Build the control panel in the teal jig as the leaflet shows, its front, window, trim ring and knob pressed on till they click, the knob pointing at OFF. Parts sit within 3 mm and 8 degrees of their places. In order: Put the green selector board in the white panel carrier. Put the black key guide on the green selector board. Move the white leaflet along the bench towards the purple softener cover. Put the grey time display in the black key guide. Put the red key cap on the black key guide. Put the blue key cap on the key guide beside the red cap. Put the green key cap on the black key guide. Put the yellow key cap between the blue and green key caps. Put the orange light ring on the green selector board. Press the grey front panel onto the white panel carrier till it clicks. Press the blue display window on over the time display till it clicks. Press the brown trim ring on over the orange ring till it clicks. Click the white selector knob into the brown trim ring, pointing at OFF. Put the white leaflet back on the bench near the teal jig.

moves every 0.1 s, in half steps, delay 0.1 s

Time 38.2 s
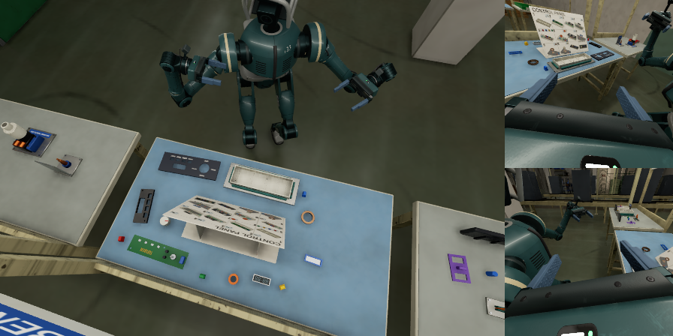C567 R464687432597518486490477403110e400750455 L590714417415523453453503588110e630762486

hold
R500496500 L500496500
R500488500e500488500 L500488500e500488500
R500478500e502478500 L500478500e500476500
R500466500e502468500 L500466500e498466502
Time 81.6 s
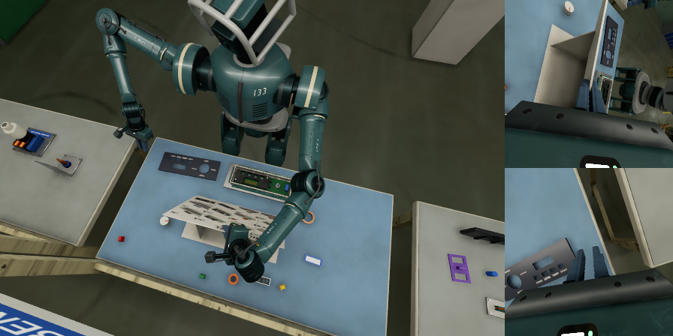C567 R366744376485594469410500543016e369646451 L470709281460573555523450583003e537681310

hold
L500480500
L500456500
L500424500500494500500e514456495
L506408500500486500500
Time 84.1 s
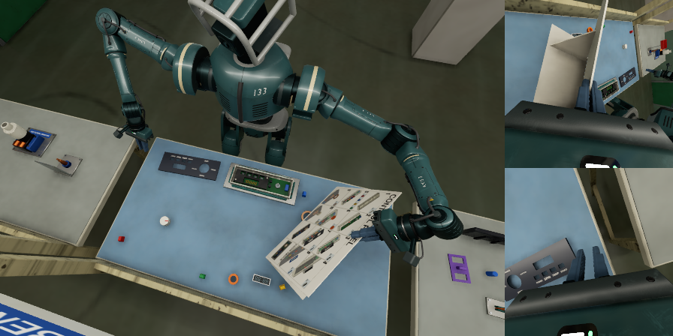C567 R366744376485594469410500543016e369646451 L567687271432573495442451565003e612671345

L614500489500470500500
L612498491500470500500
L612498491500470500500
L612502491500472502500
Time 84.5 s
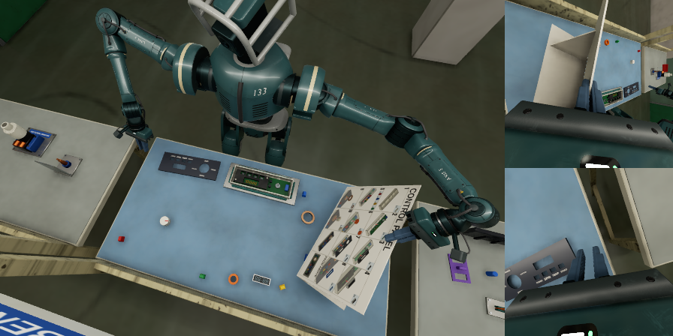C567 R366744376485594469410500543016e369646451 L594687268436574479428450548003e615669350

L606518489502474502500
L594538490502474502500
L562570492500474500500
L528590494500478500500
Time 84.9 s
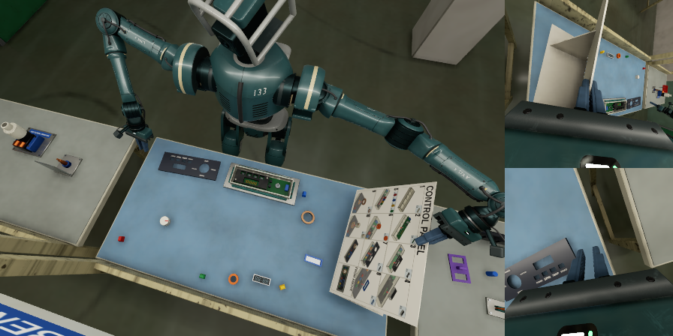C567 R366744376485594469410500543016e369646451 L614689266440573468421450535003e613669348

L506582500502488500500
L498560502502496500500
L498538502
L498524502
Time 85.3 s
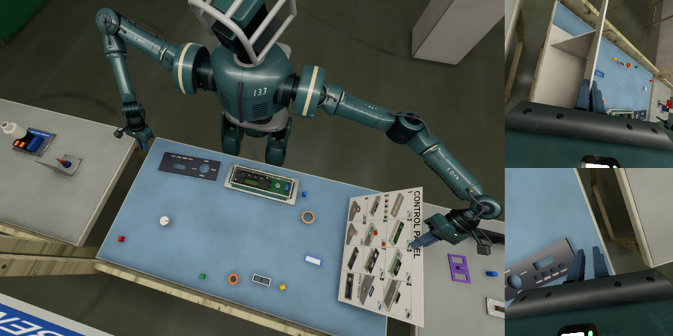C567 R366744376485594469410500543016e369646451 L621707265445573460417450524003e617670354

L498512500
hold
hold
hold
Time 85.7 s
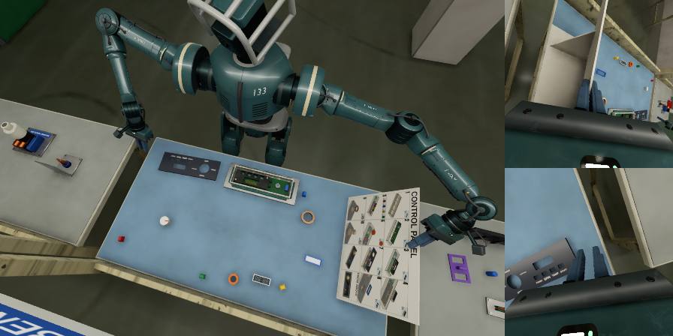C567 R366744377485594469410501543016e369646451 L620710266445574461417450523003e617671354

L502500500500500500500
hold
hold
hold
L500498500
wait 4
L500500500500500500531
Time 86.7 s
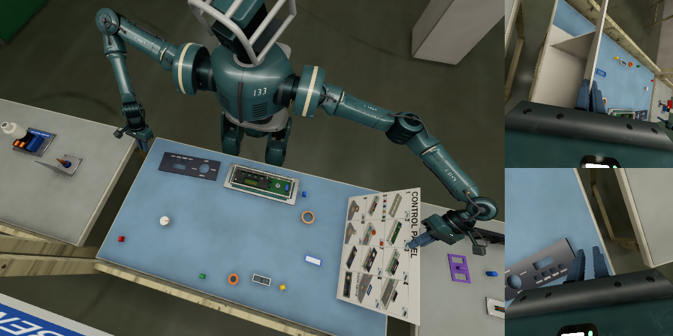C567 R366744376485594469410500543016e369646451 L621710266445574461417450523003e617671354

hold
hold
hold
hold
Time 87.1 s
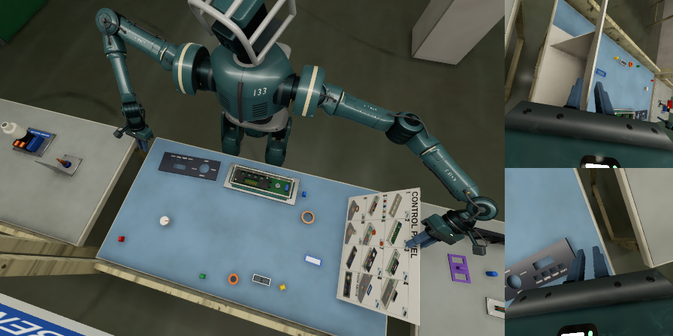C567 R366744377485594469410500543016e369646451 L621710266445574461417450523027e616671354

hold
L506494506498500498510
L519482513498500494500
L529468520495500484500
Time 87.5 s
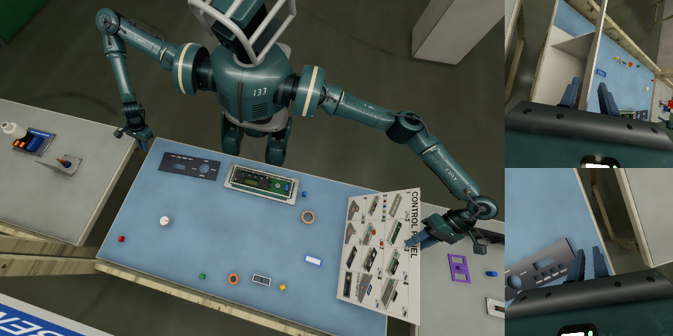C567 R366744376485594469410500543016e369646451 L622709266446574460416451524040e617671355

L532458524492500474500
L528458524492500470500
L519462521494500474500
L511474513495500484500
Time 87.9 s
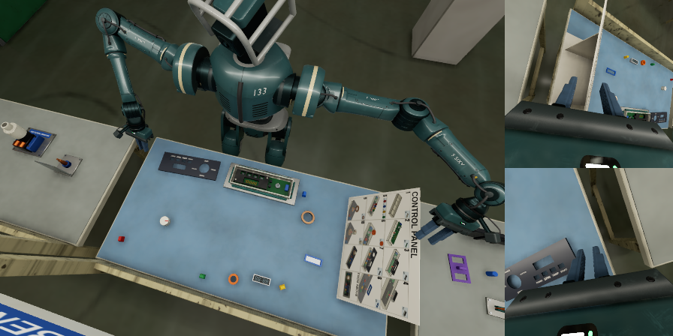C567 R366744377485594469410500543016e369646451 L628700271459580456409468526044e620664363

hold
L500498502
hold
hold
L482484493500500498540
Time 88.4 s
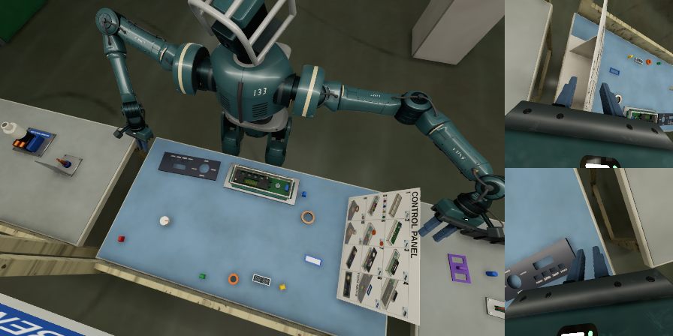C567 R366744376485594469410500543016e369646451 L629698272463581455408473526044e621661367

L459468485502500496540
L430460474502500496540
L414466469502500496532
L402486470502500496500
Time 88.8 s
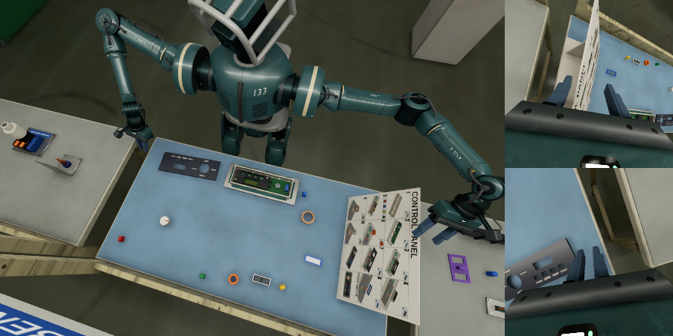C567 R366744377485594469410500543016e369646451 L621693269465582456407474526065e620662365

L400508472502500494500
L400530474502500494500
L404544476502500494500
L409556480502500494500
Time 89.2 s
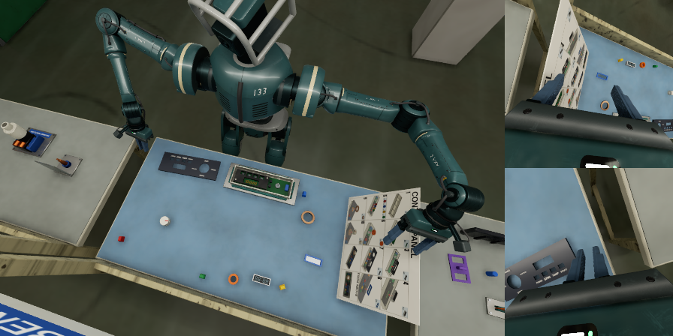C567 R366744377485594469410500543016e369646451 L600693264469584457406478526088e619665360

L413562481502502494500
L415566483502502494500
L415566483502500494500
L415566483502500494500
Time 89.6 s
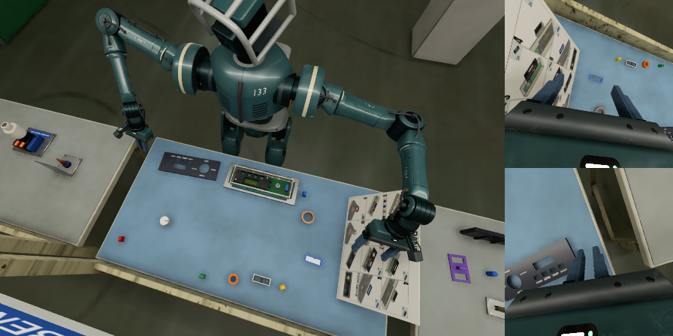C567 R366744376485594469410500543016e369646451 L581706260473587458405483526088e617671354

L415566483502500494500
L415564483502500494500
L413562481502500494500e461540450
L411558481502500492500
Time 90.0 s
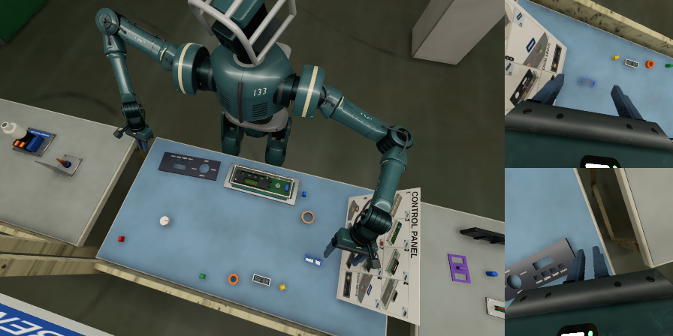C567 R366744376485594469410500543016e369646451 L563720257477588459404487526088e610680345

L411556481502500492500
L409556482504500494500
L409554480504500494500
L408552478502500494500
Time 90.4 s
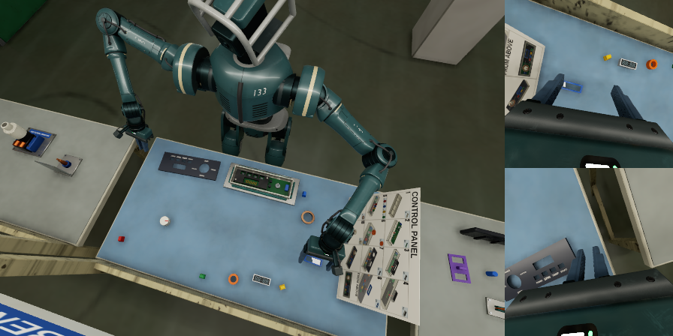C567 R366744377485594469410500543016e369646451 L544732253482590461404492526088e599689334

L406550478502500494500
L407548480502500494500
L405548480502500494500
L407548480502500494500
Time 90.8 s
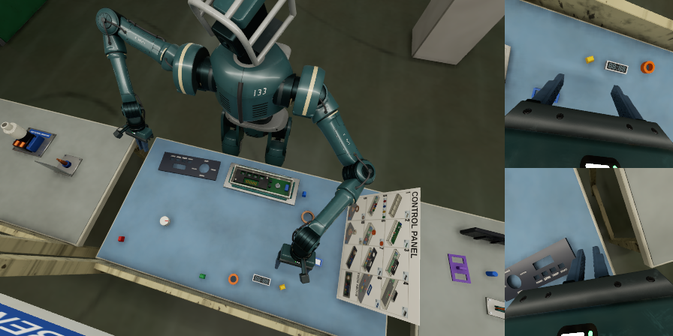C567 R366744376485594469410500543016e369646451 L524743248486592462403496526088e583697324

L408542478500500494500
L423532481500502496500
L443522487500502498500
L472510494500500498500
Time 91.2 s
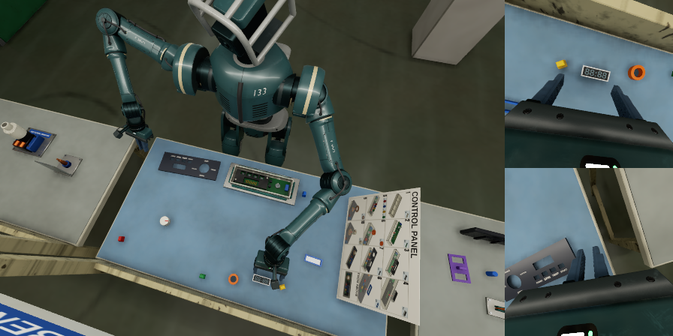C567 R366744376485594469410500543016e369646451 L505752244490592463404500526088e564700318

L490504499
hold
hold
L502518496500500502491
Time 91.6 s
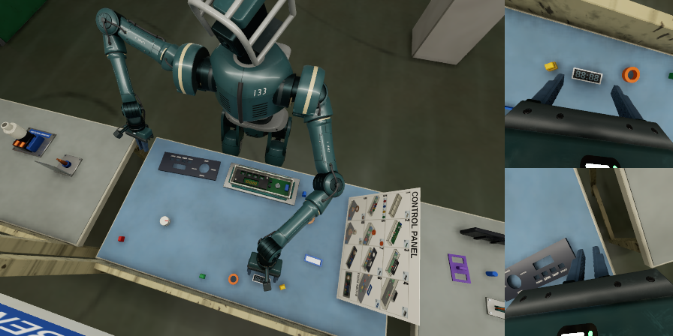C567 R366744376485594469410500543016e369646451 L501754243490593463404500526088e559700317

L501536490
L499548486
L497544486
L499536488
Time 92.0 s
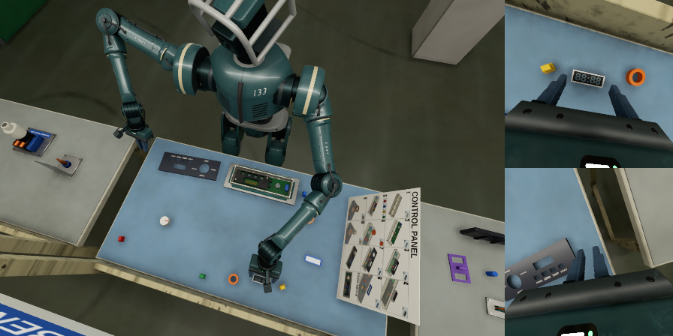C567 R366744376485594469410500543016e369646451 L501758242490592463404500526079e557702317

L499524490
L500514494
L498508498
hold
